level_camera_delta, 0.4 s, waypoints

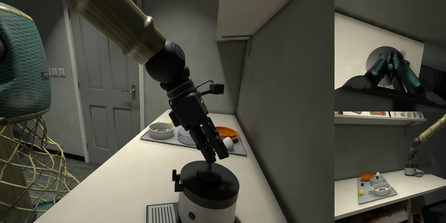R 114 178 310, 52 85 -13, -25 1 -97, 11. Base. Camera 1233, 1 26 96, 100 -2 0

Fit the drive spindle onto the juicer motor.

R500527499500501500490 B500500500
